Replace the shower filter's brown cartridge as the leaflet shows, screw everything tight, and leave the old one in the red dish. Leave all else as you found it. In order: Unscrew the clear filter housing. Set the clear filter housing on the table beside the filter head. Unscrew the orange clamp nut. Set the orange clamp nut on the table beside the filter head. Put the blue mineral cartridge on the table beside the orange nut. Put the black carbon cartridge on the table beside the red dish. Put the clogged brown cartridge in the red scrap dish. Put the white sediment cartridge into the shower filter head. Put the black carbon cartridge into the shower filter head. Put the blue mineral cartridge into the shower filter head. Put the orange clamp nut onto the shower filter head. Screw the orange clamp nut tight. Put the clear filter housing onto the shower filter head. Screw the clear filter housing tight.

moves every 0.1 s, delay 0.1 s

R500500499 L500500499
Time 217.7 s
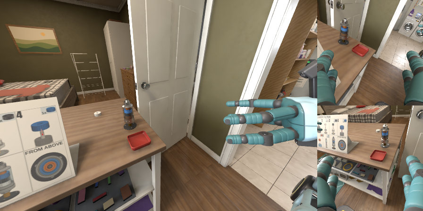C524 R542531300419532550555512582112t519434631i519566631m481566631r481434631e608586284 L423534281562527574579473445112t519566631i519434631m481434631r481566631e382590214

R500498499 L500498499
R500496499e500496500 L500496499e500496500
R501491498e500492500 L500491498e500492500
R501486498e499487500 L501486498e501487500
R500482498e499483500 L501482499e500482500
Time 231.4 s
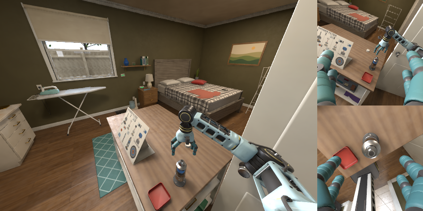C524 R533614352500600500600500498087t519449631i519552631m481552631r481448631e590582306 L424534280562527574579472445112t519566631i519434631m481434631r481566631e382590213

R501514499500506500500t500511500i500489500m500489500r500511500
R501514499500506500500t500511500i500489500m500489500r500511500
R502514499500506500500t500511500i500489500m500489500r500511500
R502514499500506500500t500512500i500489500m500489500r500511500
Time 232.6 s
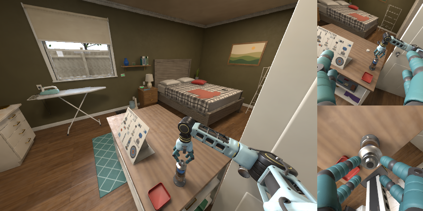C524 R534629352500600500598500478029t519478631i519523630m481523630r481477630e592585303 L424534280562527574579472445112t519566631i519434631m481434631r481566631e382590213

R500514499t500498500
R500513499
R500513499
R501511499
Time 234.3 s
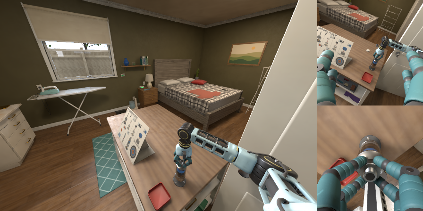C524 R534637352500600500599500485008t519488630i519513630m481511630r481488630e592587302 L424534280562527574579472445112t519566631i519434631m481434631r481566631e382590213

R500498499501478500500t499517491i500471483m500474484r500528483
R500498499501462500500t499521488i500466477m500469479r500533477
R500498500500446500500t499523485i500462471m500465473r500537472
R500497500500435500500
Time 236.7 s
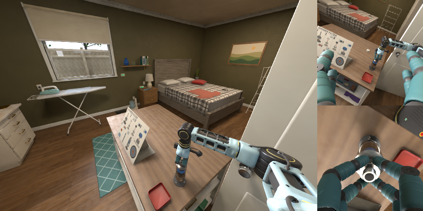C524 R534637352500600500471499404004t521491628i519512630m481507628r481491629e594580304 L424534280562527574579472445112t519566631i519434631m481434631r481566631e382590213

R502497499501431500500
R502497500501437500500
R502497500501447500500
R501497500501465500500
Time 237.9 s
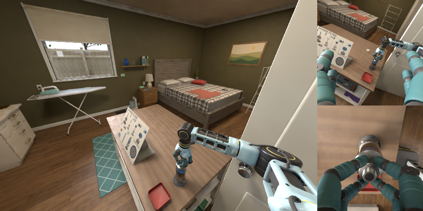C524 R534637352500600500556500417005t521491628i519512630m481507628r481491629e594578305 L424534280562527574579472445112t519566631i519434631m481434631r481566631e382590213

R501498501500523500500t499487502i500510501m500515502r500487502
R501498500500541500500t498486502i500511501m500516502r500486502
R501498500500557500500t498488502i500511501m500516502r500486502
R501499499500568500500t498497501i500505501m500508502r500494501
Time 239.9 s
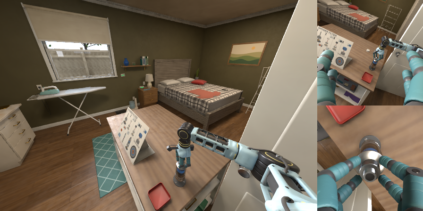C524 R534636352500600500514500599028t518478631i519522631m481522631r481478631e593583304 L424534280562527574579472445112t519566631i519434631m481434631r481566631e382590213

R500499499500573500500
R500500499500573500500
R500500499501572500500
R500500498501565500500
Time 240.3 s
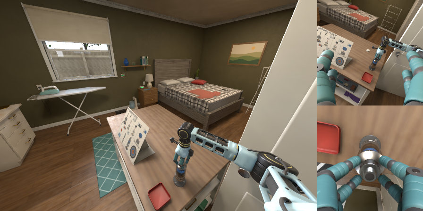C524 R534636352500600500584500554028t518478631i519522631m481522631r481478631e592586303 L424534280562527574579472445112t519566631i519434631m481434631r481566631e382590213

R501499498501554500500e499502500
R501499499500535500500
hold
hold
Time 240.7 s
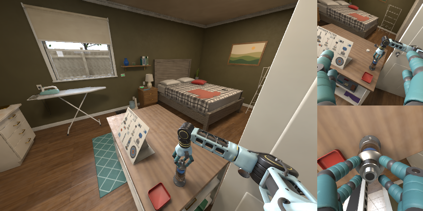C524 R534636352500600500600500508028t518478631i519522631m481522631r481478631e592586303 L424534280562527574579472445112t519566631i519434631m481434631r481566631e382590213

hold
hold
R500499498500498500500t500505500i500495500m500494500r500505500
R500499498500497500500
R500500499500496500500t500505500i500495500r500505500
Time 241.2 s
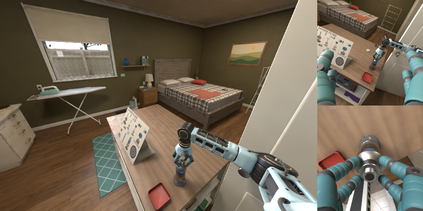C524 R534636352500600500600500508024t518480631i519520631m481520631r481480631e592586303 L424534280562527574579472445112t519566631i519434631m481434631r481566631e382590213

R500500499500494500500t500505500i500495500m500495500r500505500
R500500499500488500500t500504499i500495498m500494498r500506498
R500499499500478500500t500513495i500481492m500480492r500519492
R501499499500460500500t500518491i500473486m500473486r500526486
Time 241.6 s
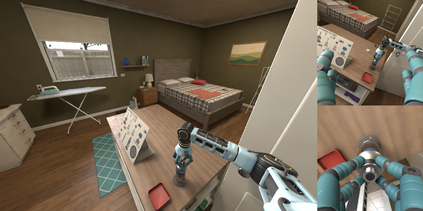C524 R534636352500600500598500518014t518485631i519515631m481514631r481485631e592586303 L424534280562527574579472445112t519566631i519434631m481434631r481566631e382590213

R500498499500444501500t500513494i500479490m500480490r500520491
R500498499500433501500i500481491m500482491r500517492
R500498499500428501500t499512495i500480490m500481490r500519491
R500498499501427500500t499514493i500477488m500479488r500522488
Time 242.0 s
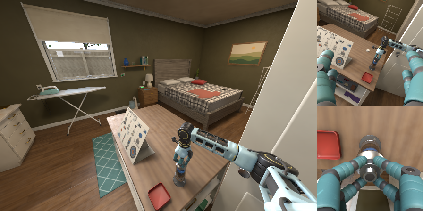C524 R534637352500600500568500574008t519488630i519513630m481511630r481488630e593585303 L424534280562527574579472445112t519566631i519434631m481434631r481566631e382590213

R500498499500426500500m500478487
R500498499500426500500m500478488
R500498498500426500500i500477487m500477487r500523487
R500498498500427500500
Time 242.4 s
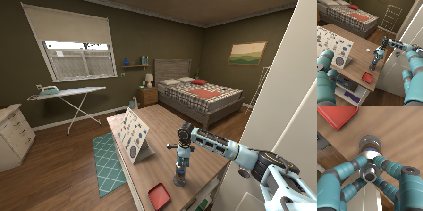C524 R534637352500600500487500599008t519488629i519512630m481511630r481489629e593583303 L424534280562527574579472445112t519566631i519434631m481434631r481566631e382590213

R500498498500427500500e501493502
R500498498500426500500t499515493i500476487r500524487
R500498498500426500500m500476487
R500498498500426500500i500475486m500476486
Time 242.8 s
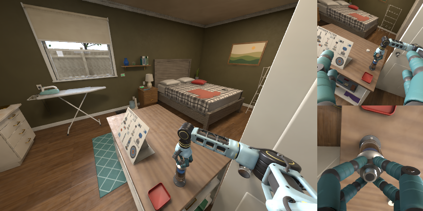C524 R534637352500600500415500553008t519488629i519512630m481511630r481489629e594581304 L424534280562527574579472445112t519566631i519434631m481434631r481566631e382590213

R500498498500427500500
R500498498500427499500i500476487
R501498498500426499500
R501498498500426499500
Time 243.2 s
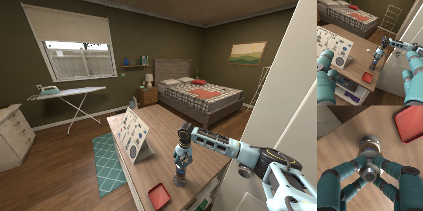C524 R534637352500600500405500470008t519488629i519512630m481510630r481489629e594580304 L424534280562527574579472445112t519566631i519434631m481434631r481566631e382590213

R501498498500426500500
R501498498500427500500
R501498499500427500500
R501498499500426500500
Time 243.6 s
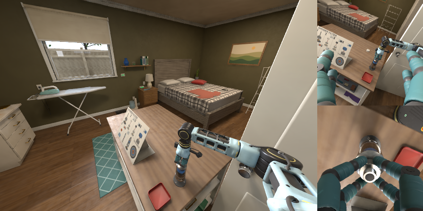C524 R534636352500600500462500407008t519488629i519512630m481510630r481489629e594579304 L424534280562527574579472445112t519566631i519434631m481434631r481566631e382590213

R501498499500428500500
R501498499501435500500e500495502
R501498499501446500500
R501498499501465500500
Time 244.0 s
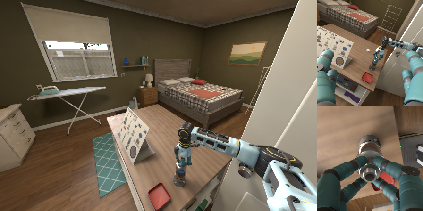C524 R534636352500600500542500409008t519488629i519512630m481511630r481489629e594578305 L424534280562527574579472445112t519566631i519434631m481434631r481566631e382590213

hold
R501498499500494500500
Rt499513494i500479489m500479489r500521489
Rt499509497i500484493m500485493r500515493
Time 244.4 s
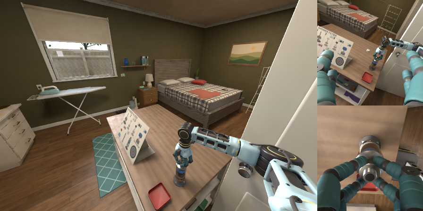C524 R534636352500600500561500421008t519488629i519512630m481510630r481489629e594578305 L424534280562527574579472445112t519566631i519434631m481434631r481566631e382590213

Rt499511495i500481491m500482491r500518491
R501498499500501500500t499510496i500483492m500484492r500516492
R501498499500503500500t499502499i500493497m500494497r500506497
R501498499500509500500t499494501i500505501m500507501r500494501
R500498499501516500500t499491501i500510501m500511501r500490501
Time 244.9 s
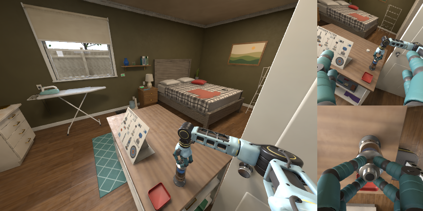C524 R534636352500600500558500419011t519485630i519513630m481512630r481487630e594578305 L424534280562527574579472445112t519566631i519434631m481434631r481566631e382590213

R500499499500531500500t500491501i500511501m500511501r500489501
R500499499500549500500i500510501m500509501r500490501
R500500499500563500500t500498500i500503500m500503500r500496500
R500500499500570500500r500500501
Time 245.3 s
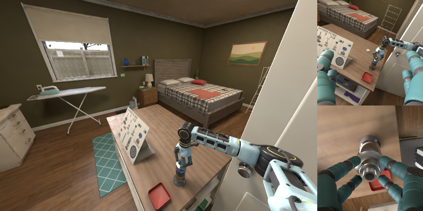C524 R534636352500600500512500401030t519477631i519524631m481523631r481476631e594579305 L424534280562527574579472445112t519566631i519434631m481434631r481566631e382590213

R500500499500573500500t500501500m500499500r500502500
R500500499500574500500i500499500
R501499499500574500500r500501500
R501500499500574500500e498501501
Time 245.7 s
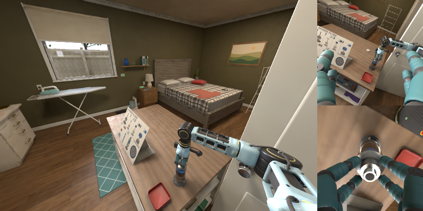C524 R534636352500600500432500427028t519478631i519523631m481522631r481478631e594580304 L424534280562527574579472445112t519566631i519434631m481434631r481566631e382590213

R501499499500573500500
R500499499500573500500
R500499499500574500500
R500500499500574500500
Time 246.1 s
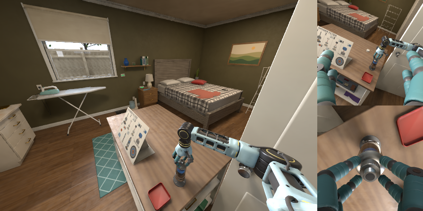C524 R534636352500600500400500505028t519478631i519522631m481522631r481478631e594581304 L423534280562527574579472445112t519566631i519434631m481434631r481566631e382590213

R501500499500574501500
R501499499500574501500
R500499499500574500500
R500499499500574500500e498504500
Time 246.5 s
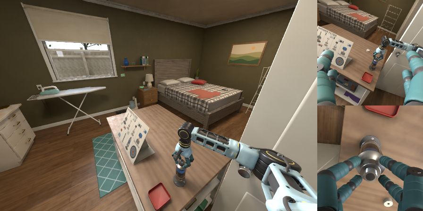C524 R534636352500600500450500586028t519478631i519522631m481522631r481478631e593582304 L424534280562527574579472445112t519566631i519434631m481434631r481566631e382590213

R500500499500574500500
R501500499500573500500
R501500499500573500500
R500499499501574500500
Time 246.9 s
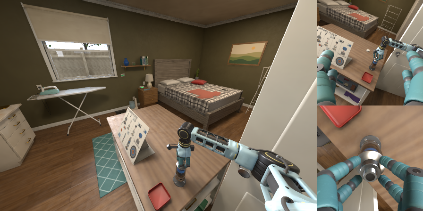C524 R534636352500600499523501597028t519478631i519522631m481522631r481478631e593584303 L424534280562527574579472445112t519566631i519434631m481434631r481566631e382590213

R500499498501574500500e499502500
R500499498500574500500
R501499499500569500500
R500500499500560500500
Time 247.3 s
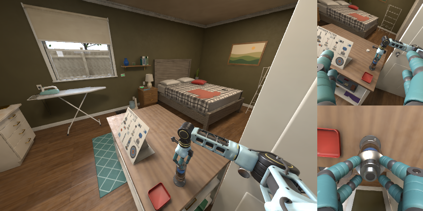C524 R534636352500600500589500545028t519478631i519522631m481522631r481478631e593585303 L424534280562527574579472445112t519566631i519434631m481434631r481566631e382590213

R500500499500545500500
R500500499500526500500
hold
hold
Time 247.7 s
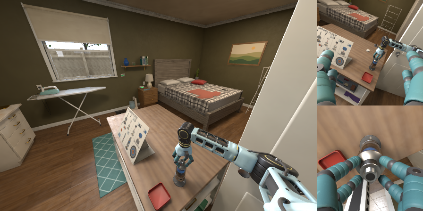C524 R534636352500600500600500507028t519478631i519522631m481522631r481478631e592586303 L424534280562527574579472445112t519566631i519434631m481434631r481566631e382590213

hold
hold
R501499499500498500500t500505500i500495500m500495500r500505500
R501499499500496500500
R501499499500495500500t500505500m500495500r500505500
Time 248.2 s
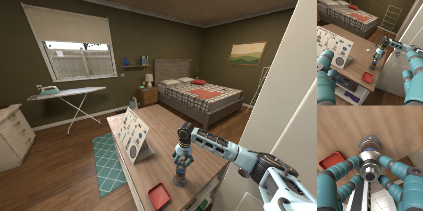C524 R534636352500600500600500507024t519480631i519521631m481520631r481480631e592586303 L424534280562527574579472445112t519566631i519434631m481434631r481566631e382590213

R500499499500494500500t500505500i500495500m500495500r500505500
R500499499501488500500t500504500i500495500m500495500r500505500
R500500499501478500500t500501500i500499500m500499500r500501500
R501499499500460500500t500507497i500489496m500489495r500511495
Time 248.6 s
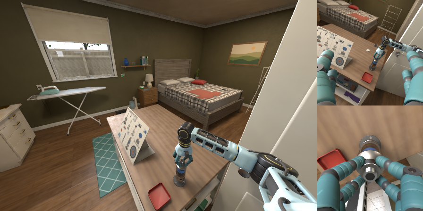C524 R534636352500600500598500522014t519485631i519516631m481515631r481485631e593586303 L424534280562527574579472445112t519566631i519434631m481434631r481566631e382590213

R501499499500444500500t500512494i500480490m500481490r500520490
R501499499500433500500t500513494i500478489m500480490r500522489
R500498499500428500500t499513493i500479489m500479489r500521489
R500498499500427500500t499516492i500475486m500476486r500525486
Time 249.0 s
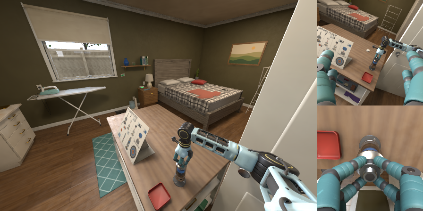C524 R534636352500600500567500574009t519488629i519513630m481511629r481488630e593584303 L424534280562527574579472445112t519566631i519434631m481434631r481566631e382590213

R500498499500427500500t499517492i500473485m500474485r500527484
R500498499500427500500t499517492i500472484m500473484r500527484
R500497499500426500500t499517491
R500497498500426500500i500473484e501493502
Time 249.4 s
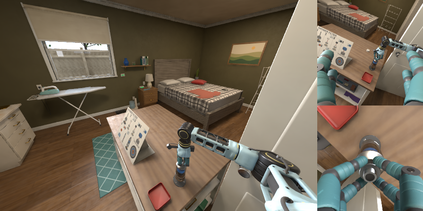C524 R534636352500600500487500599007t519489629i519512629m481510629r481489629e593583303 L424534280562527574579472445112t519566631i519434631m481434631r481566631e382590213

R500497498500426500500
R500497498500426500500t499516492i500474485m500475485
R500497498500426500500
R501497498500427500500
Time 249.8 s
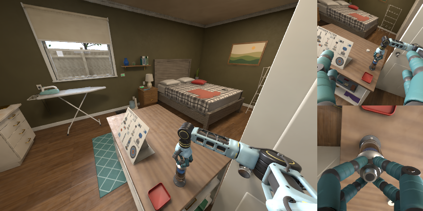C524 R534636352500600500410500544007t519489629i519512629m481510629r481489629e594581303 L424534280562527574579472445112t519566631i519434631m481434631r481566631e382590213

R501497498500427500500
R501497498500427500500
R501497498500426499500
R501497498500426499500
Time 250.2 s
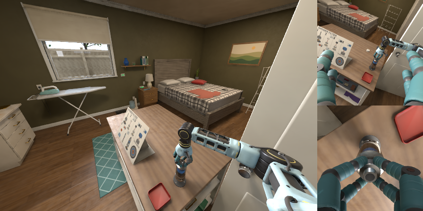C524 R534636352500600500405500470007t519489629i519512629m481510629r481489629e594580304 L424534280562527574579472445112t519566631i519434631m481434631r481566631e382590213

R501497498500426500500
R501497498500427500500
R501497499500427500500
R501497499501427500500e499494503
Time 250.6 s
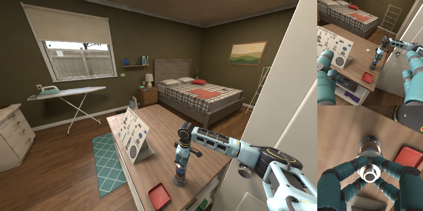C524 R534636352500600500462500407007t519489629i519512629m481510629r481489629e594580304 L424534280562527574579472445112t519566631i519434631m481434631r481566631e382590213

R501497499501428500500
R501497499501435500500
R501497499500446500500
R501497499500465500500
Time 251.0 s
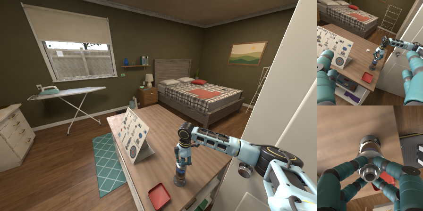C524 R534636352500600500542500409007t519489629i519512629m481510629r481489629e594578305 L424534280562527574579472445112t519566631i519434631m481434631r481566631e382590213

R501497499500482500500
hold
hold
hold
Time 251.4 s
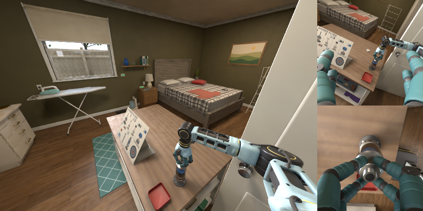C524 R534636352500600499561500421007t519489629i519512629m481510629r481489629e594578304 L424534280562527574579472445112t519566631i519434631m481434631r481566631e382590213

hold
R501497499501503500500t499513493i500477487m500478487r500523487
R501497499501506500500t499504498i500489495m500491495r500510495
R501497499500513500500t499493502i500504501m500506501r500495501
R501497499500523500500t499490502i500510502m500511502r500489502
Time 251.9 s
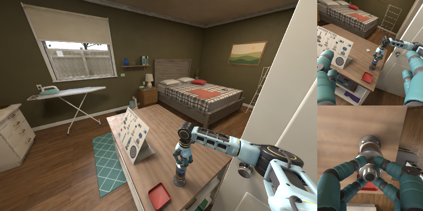C524 R534636352500600500558500419009t519487629i519512629m481511629r481488630e595578304 L424534280562527574579472445112t519566631i519434631m481434631r481566631e382590213

R501498499500540500500t499490502i500511502m500512502r500489502
R501499499500557500500t500493501i500510501m500511502r500489501
R500500499500568500500t500498500i500504500m500504500r500495500
R500500499500572500500i500501500r500499500
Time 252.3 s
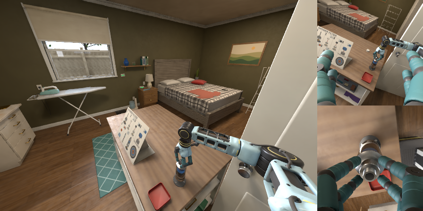C524 R534635352500600500512500401030t518477631i519523631m481523631r481477631e594579304 L424534280562527574579472445112t519566631i519434631m481434631r481566631e382590213

R500500499500573500500t500501500i500499500m500499500
R500499499500574500500m500499500r500502500
R500500499499574500500i500499500e498502501
R500499499500574500500
